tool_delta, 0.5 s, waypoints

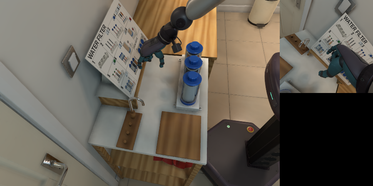R -11 619 566, -1 100 0, -100 -1 -3, 49, tips 15 3 124, 15 91 125, 6 44 74, -10 40 66, -21 39 60. Base. Camera 868, -8 82 57, 100 9 0

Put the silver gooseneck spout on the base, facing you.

R609564504501500523509t500494500i500506500m500500500l500500500 B500500500
